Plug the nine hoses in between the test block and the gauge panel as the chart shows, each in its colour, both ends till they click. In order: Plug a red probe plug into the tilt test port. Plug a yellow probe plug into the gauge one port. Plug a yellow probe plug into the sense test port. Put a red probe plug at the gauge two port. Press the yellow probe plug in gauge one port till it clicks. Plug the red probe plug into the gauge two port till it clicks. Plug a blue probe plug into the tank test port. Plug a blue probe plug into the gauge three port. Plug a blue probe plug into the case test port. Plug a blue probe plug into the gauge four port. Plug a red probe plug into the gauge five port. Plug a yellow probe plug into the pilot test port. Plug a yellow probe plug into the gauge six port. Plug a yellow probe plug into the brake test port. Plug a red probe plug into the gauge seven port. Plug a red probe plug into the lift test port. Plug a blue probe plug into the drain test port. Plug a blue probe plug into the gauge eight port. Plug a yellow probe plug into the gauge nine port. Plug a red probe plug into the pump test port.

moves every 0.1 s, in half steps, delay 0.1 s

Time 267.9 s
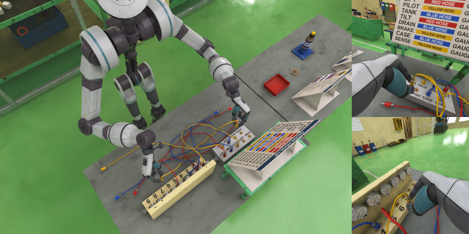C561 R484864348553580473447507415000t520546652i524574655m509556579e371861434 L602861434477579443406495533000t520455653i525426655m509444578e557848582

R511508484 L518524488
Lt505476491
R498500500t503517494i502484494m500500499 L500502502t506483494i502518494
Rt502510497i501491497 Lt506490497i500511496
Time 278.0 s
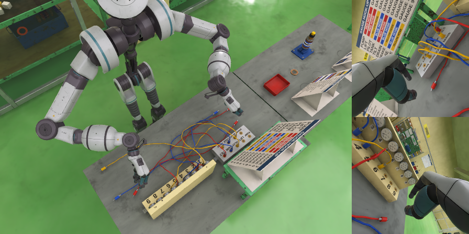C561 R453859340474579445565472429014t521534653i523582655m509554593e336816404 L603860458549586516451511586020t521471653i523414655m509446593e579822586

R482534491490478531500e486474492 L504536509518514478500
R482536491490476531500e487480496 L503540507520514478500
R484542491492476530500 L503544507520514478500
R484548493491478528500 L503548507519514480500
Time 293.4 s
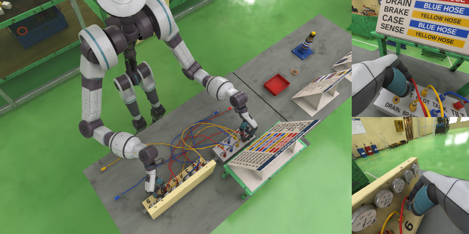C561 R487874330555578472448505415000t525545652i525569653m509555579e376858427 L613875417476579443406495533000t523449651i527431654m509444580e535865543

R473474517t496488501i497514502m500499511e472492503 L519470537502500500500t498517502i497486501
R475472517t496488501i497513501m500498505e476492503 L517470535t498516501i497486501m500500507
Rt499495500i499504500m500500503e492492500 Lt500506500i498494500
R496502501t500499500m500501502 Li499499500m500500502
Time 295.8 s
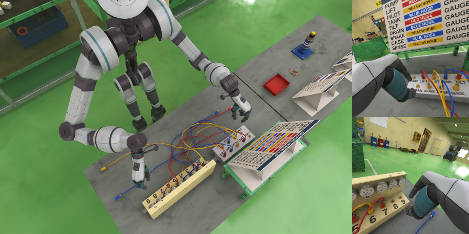C561 R464853340520595477473483405014t521534653i523582655m509554593e355841413 L602854441497597476411508544014t521466653i523418655m509445593e546859561

R452490495497480537500 L463490538529512480500
R452494493497480535500 L460494536528512478500
R451498491497480535500e457444478 L460500536528510478500
R451504491497480535500 L460504536528510478500
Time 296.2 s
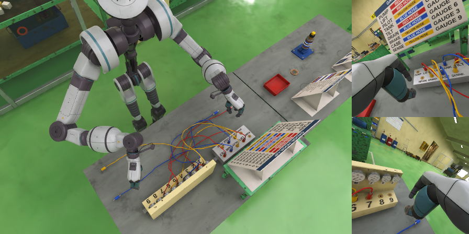C561 R453851339499597475492475403014t521534653i523582655m509554593e347831408 L595852449511599494416513553014t521466653i523418655m509445593e551856567

R453506489497480535500 L460508534526510479500
R453512487497480535500 L462512534526512479500
R455516486497480535500 L463516532528512478500
R455520486497480535500 L463520532528510478500
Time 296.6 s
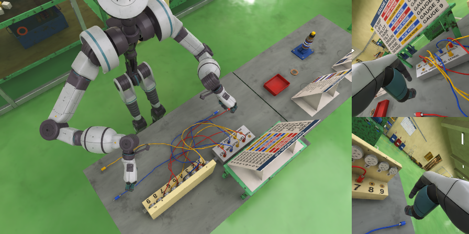C561 R442853336479593471512473404014t521534653i523582655m509554593e339820405 L588853457527596510423515562014t521466653i523418655m509445593e554853572

R457522486497480535500 L465524529528510478500
R459526486497480535500 L467526529526510479500
R461530487497480535500 L468530526526510479500
R463534489497480535500 L470536524526510479500e508490509
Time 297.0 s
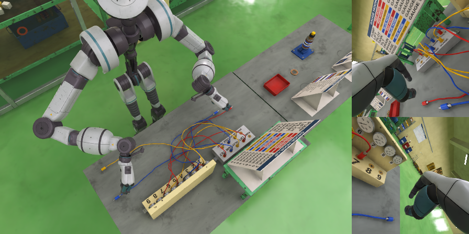C561 R433857333461585464532476408014t521534653i523582655m509554593e333813404 L582857464543587525430515570014t521466653i523418655m509445593e556850575

R467538488497480535500 L472538522528510478500e507492505
R471542487497480535500 L475542519528508478500e504496501
R473548489497480535500 L477550517528508478500
R476554492496482533500 L479554516526510479500
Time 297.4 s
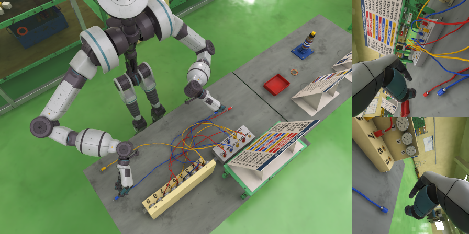C561 R426864330446572456549484415014t521534653i523582655m509554593e331810404 L577864469558573537436511576014t521466653i523418655m509445593e557849577

R478558494497484527500 L482558514521508484500
R483560495498488519500 L486560511514506489500
R487552496498494511500e503510504 L491554508507502495500
R493542497 L495542505
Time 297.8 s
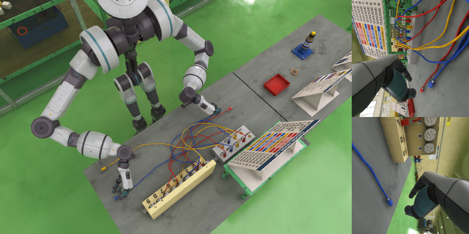C561 R421875328439560449560492420014t521534653i523582655m509554593e331811405 L574875472567560543442507581014t521466653i523418655m509445593e555850578

R498520498 L498522502500500500500
hold
hold
hold
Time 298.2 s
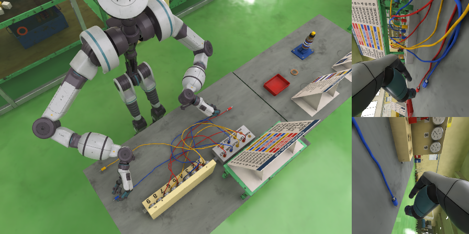C561 R421879328439560448560492420014t521534653i523582655m509554593e332813405 L574879472567560543442507581014t521466653i523418655m509445593e554851579

hold
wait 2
R502498498 L502498498
R501498496 L501496496
hold
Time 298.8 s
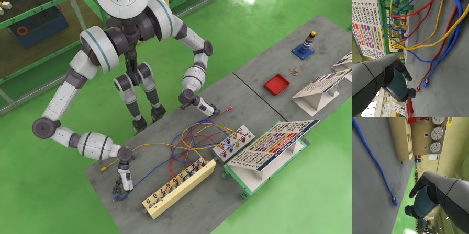C561 R421879328439560448560492420014t521534653i523582655m509554593e332813405 L574879472567560543442507581014t521466653i523418655m509445593e554851579

hold
hold
hold
R496538503t500502500i500497500 L497540505500502500500t500497500i500504500e498498511
R491574506i500498500 L496576509t500498499i500504499
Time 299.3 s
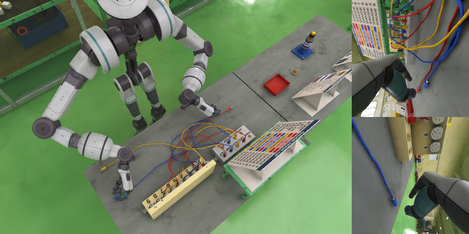C561 R421879328439560448560492420014t521534653i523582655m509554593e332813405 L574879471567560543442507581014t521466653i523418655m509445593e554851579

R491576508t501509498i501491498m500500497 L496576509t501490498i502511497m500500497
R496542503t500501500i500498500m499500500 L498542502500502500500t500499500i500501500m499500500
R502522498t500502500i500497500 L500522500t500498500i500503500m500500499
R500524502t500507498i501492498m500500498 L500522502t501493498i501508498m500500498
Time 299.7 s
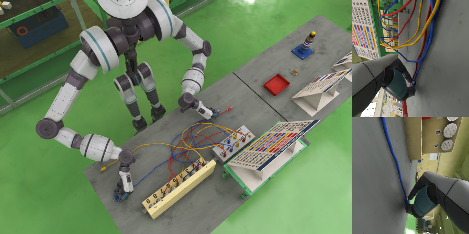C561 R419891328439560448560492420006t522539652i524576654m508554592e333818408 L573891472568560543443507582005t522460652i524424654m508446592e551852581

R500516502t502517495i503483494m501500496 L500514500t500503501i500498501m500500501
Rt504519494i503481493 L498512500t502495499i501506498m500501500
Rt503517495i504479492m500500496 Lt502488497i502514496m500500497
R498510502m500500496 L500510500t504479494i504522492m500500496
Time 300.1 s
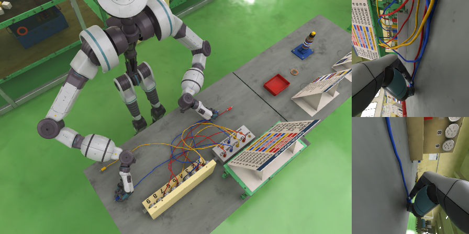C561 R420892328439559448560491420000t520545651i524575654m509554589e334819408 L573892473568560542443508582003t520458652i524424654m508446592e551852581

R498500502m500500496 L500498500m500500496
R499484504504500499500i504478492m500500496 L500482502501500504500i504523492m500500496
R504454511504504491500t503515495m500500496 L501452506495498507500t503483494m500500496e516486509
R510424520503510483500t503514496i503481494m500500496 L506424509486494513500t503484494i503520493m500500496e521478514
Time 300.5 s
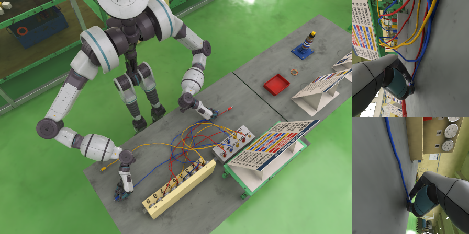C561 R419891329439560448560492420000t520545651i525574654m509555584e333818408 L573891473568560542443507582000t521456652i524426654m509446586e551852582

R513422526503516475500t503511496i502485495m500500496 L506422511481492518500t502487496i502516495m500500496e518478519
R514438530504518471500t503514496i502483494m500501497 L509438513478490521500t503484495i503518494m500500496e511482524
R517448525506520466500t503517494i502481492 L510448510476490521500t503482493i504520492m500500496
R519452523504520467500t504519493i503480492e493488497 L514450508476488521500t503480493i504521492m500499497
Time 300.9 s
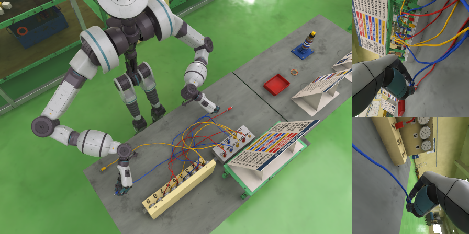C561 R423877335447572456549483414000t520544652i524573654m509555579e330813407 L574877475557574536437511577000t521457652i524427654m509445581e555848585

R521458522504520467500t504520493i504479492 L514456508476488521500t503478492i504523491
R523460524504520467500t504518494i503481493 L514460508476490521500
R525460524506520466500t504520493i503479492 L515460505476490521500t503481494i502520493
R527466525506520466500t504514496i502485495 L517464505476490521500t503488497i501513496m500499499
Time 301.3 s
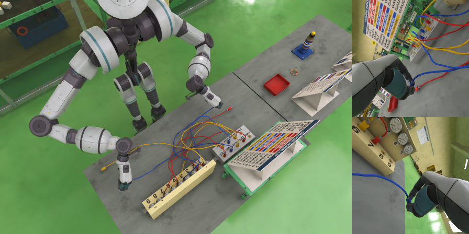C561 R428868339461585464532476408000t520544652i524573654m509556579e328812407 L576868475543587525430514570000t520456652i526428654m509444579e555846591

R529470521504520467500t503507499i501492498m500501499 L521470502476490523500t503490498i500510497
R530472519504520467500 L522472500476490521500t503491498i501509497e499486527
R530476517504520467500 L524476497476490521500
R534480516504520467500 L526478495474490521500
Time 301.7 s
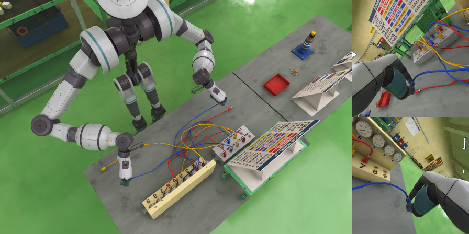C561 R434862344478593471513474404002t521543652i524573654m509556578e329814409 L579863475527595512423514562002t521458653i524427655m509444578e555844596

R533486514504520467500t502509497i502490497m500499501 L527484495474490521500
R534486510504520467500e518532509 L529484490474488521500
R534488508504520467500 L530488488476488521500
R536492505504520467500 L531490484476490521500
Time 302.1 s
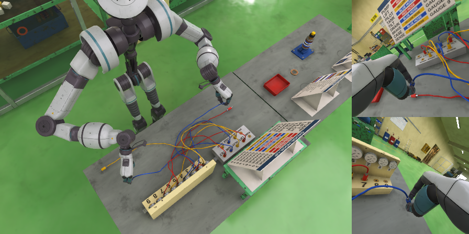C561 R442859347497597476493476403001t521543652i525573654m509556579e332821411 L584859473512599496417512554002t521458653i524427655m509444578e553843600

R537494501504520467500 L535494481476490521500
R536498497504518467500 L537496479474490521500
R535500493504518467500i501490497 L540502476474490521500
R535504489504520467500t502512497i501488496 L541504472474490521500t502488497i502510497e483518487
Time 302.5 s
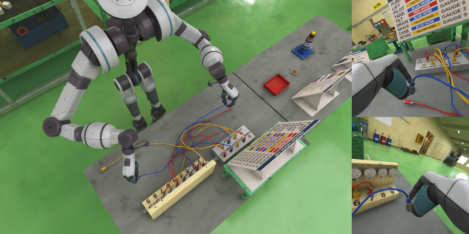C561 R450858347517596478475483405001t521543652i525573654m509556579e336829415 L591858468498598479412508546002t521458653i524427655m509444578e550846599

R535508483504520467500t502510498i501489497 L545506467476490521500t502486496i502513496
R536510477504520467500t502512497i502488496 L546510463474490521500t502484495i502515495
R535514473504520467500t502514495i502485495e531542523 L547514458474490521500t502482493i502518493
R532514467501520465500t503517494i503483494 L548514454474488521500t503479492i504520492
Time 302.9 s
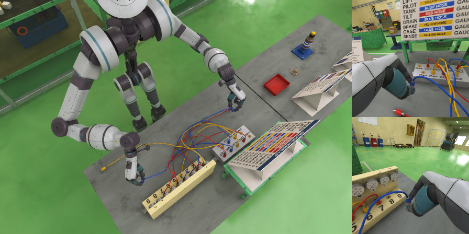C561 R458859343536590477459494409001t520543653i524573655m509556579e343839419 L599859460485591462408501539001t521457653i524427655m509444578e547850595

R532518463501518465500t503519493i503481493 L551516449475488519500t503477491i504522491
R530522457502518469500t504521493i504478492 L552520445477490519500
R529522452502512479500t504522492i504477491 L554522441484494511500
R529520448e537512489 L554520441
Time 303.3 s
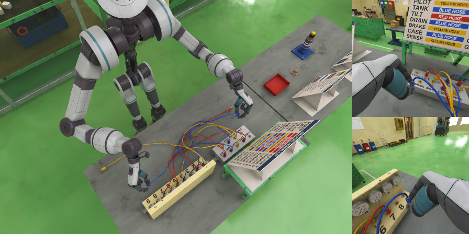C561 R465862335552581474448506415000t520544652i524573655m509556579e351847424 L609862449475581447406493533001t521457652i524428654m509444578e545855585

R522514455e527502483 L541516449498498500500
R514512469e518500488 L526510464
Re509502496 L511504484
Rt504516495i503484494
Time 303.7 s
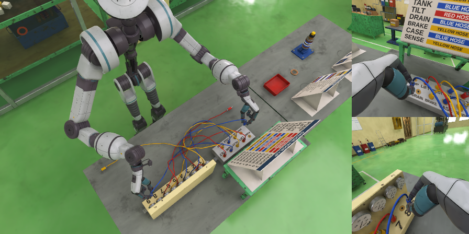C561 R470865327554580473447507415000t519544652i524573655m509556579e357849422 L617865440475580445406493533000t521457652i524428654m509444578e548856574

Rt503509498i501491497m500501499 Lt503484495i503516495
R500498500 L500500500t502491497i501509497
R502500498500502498500
hold
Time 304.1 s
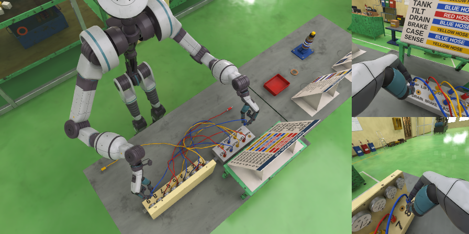C561 R469865327554580473447507415001t520543653i524573655m509556578e358849422 L617865440476580445406493532001t521457652i524427655m509444578e548856574

R500500500500500500500
hold
R509502496500500500500 L494502491498500500500
R528510486502504498500 L484506472496502499500
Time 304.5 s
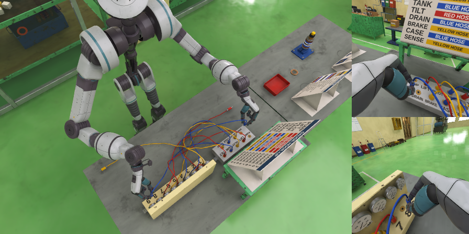C561 R470865327554580473447507416001t520543653i524573655m509557578e358849422 L617865440476580445406493532002t521458652i524427655m509444578e548856574

R541518480504506497500 L480516459496504499500
R542526478504506497500e549512489 L482524459497504496500
R530528484 L488528472498502498500
R513526493t504511497i502490497m500499501 L491526487
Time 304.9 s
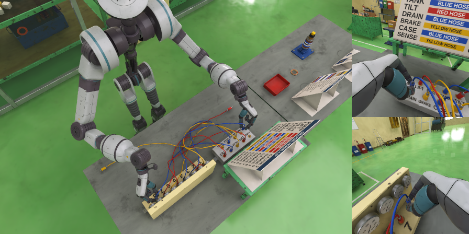C561 R477869323554579473444510418001t520543653i524573655m509557578e366851420 L613869433475579444406495535002t521458652i524427655m509444578e547858569

R502516500t504514496i502487496 L498516498
R498508502t503510497i501491497 L498508502
hold
hold
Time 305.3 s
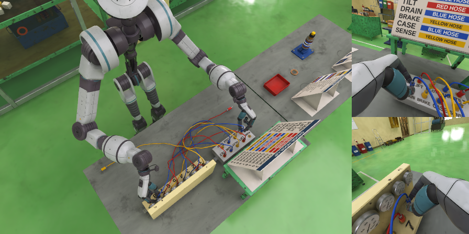C561 R478872323554579472444510418001t520543653i524573655m509556579e368852421 L612872432475578443406495535002t521458652i524427655m509444578e545859568

hold
R500504500500498500500 L500502500502500500500
R500506500498498502500 L500504500
R498508500498498502500 L500506500
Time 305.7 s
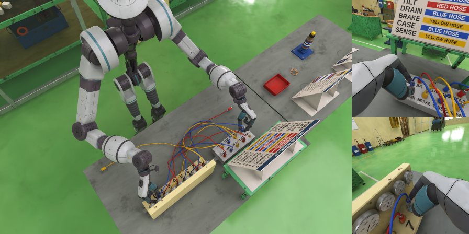C561 R478873323554579473445509417001t520543653i524573655m509556579e368852421 L613872432475579444406495535002t521458652i524427655m509444578e545859568

R500508500 L500508500
R500510500 L500510500
R500510500 L500510500
L500508500
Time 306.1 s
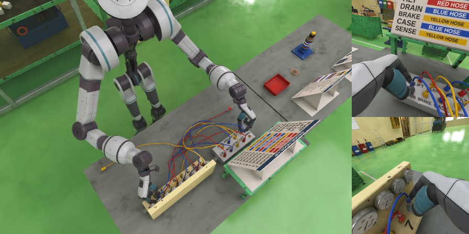C561 R478875323554580473445508417001t520543653i524573655m509556579e368853421 L613874432475579444406495535002t521458652i524427655m509444578e545860568

hold
hold
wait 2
R500506502t503511496i502488496 L500504500t502488497i502511497
R500510502t503512496 L498510500i502511496
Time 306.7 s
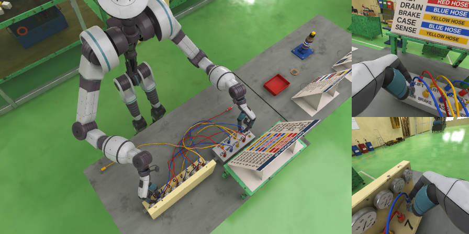C561 R478875323554580472445508417001t520543653i524573655m509556579e368853421 L613875432475579444406495535002t521458652i524427655m509444578e544860568

R502514500 L498512500
R502514500t502510497i502490497 L500512498t502491497i501509497
R502510500t500503499i500497499 L500508498502500500500t500497499i500503500
R502502500t500499500i500501500 L500504498t499500500i500499501
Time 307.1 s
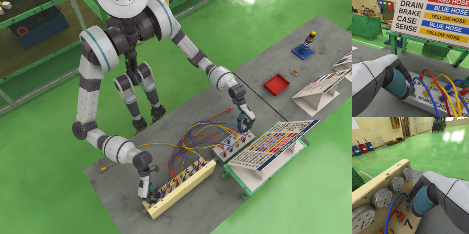C561 R478877323554580472445508417001t521543652i525573655m509556579e368853422 L613876432475579444406496535002t521458653i524428654m509444578e544860569

R502496500 L500496498t500501500i500499500
R502490500t500499500i500501500 L500490498t500501500i500499500
R504474497t500499500 L499476496t500501500
R504462497t502500501i500499500m499499514e501488484 L497466494t501499500i500502499m500502515
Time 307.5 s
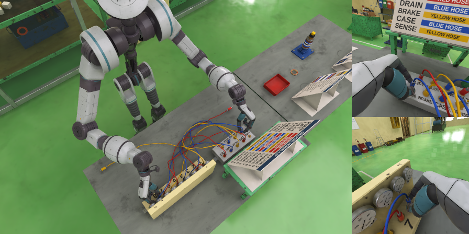C561 R478876323554580473445508417004t520541652i524575655m509556579e368853422 L612875432476579444406495535005t521459653i524425655m509444578e544860568

R502472498t502506499i501493498m500499512 L497474496t501493499i501508498m500502513
Rt502511497i501488496m500500506 Lt502488497i502512496m500501507
R500504500t501516495i502485495m500500496 L500504500t502483495i503516495m500500496
Rt501512497i502489497m500500496 Lt501487496i502512496m500500496
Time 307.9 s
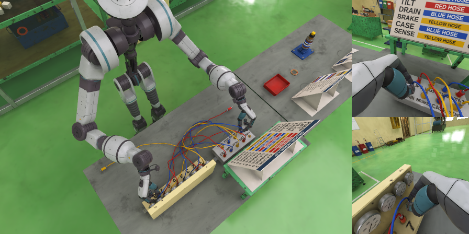C561 R478871323554580472445508417000t522545652i525570653m509555589e368852420 L612871431476579444406495535000t522455652i525431654m509446589e545859567

R502502500t501509497i501492497m500500496 Lt501490497i501509497m500500496
R500506500t501509497i501491497m500500496 L500506500i501509497m500500496
R500518500t501510497i501490497 L500518500i501510497
R500530500t501513496i502487496m500500496 L500532500t501488496i502511496m500500496
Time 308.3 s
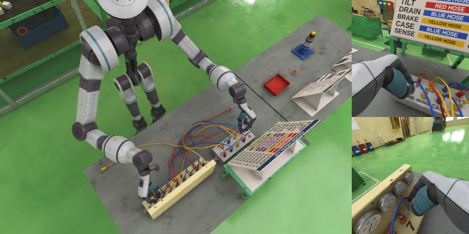C561 R478871323554580472445508417000t522546652i525570653m509555583e368852420 L612872431476579444406496535000t522455652i525431654m509446583e545859567

R500542500t502516495i503485495 L500542500t501485495i502514495m500499497
R502548500t501519493i503482493m500501497 L500548498t501482494i503517493m500499497
R504540499t502523492i504480492 L497542494t501484495i502515495
R506536499t501524491i503480491m500501499 L497530493t500485495i502514495m500499500
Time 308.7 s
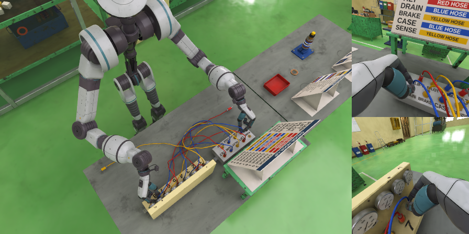C561 R478874323555579471445508417000t523545652i526568653m509555579e368853422 L613875432476579443406497535000t523454652i525433653m509445579e544860568

R506518499t500516494i501487494m500500503 L496512491t499492497i501507497m500500502
R506496499t496501499i496501499m500498509e498496490 L497492494t498504500i499495500m500501509
R489482508t496490501i496512501m500499509 L504478509t498512501i498487501m500500508
R473474519t497488501i497514502m500500508 L512468528t499513502i498487502m500501505
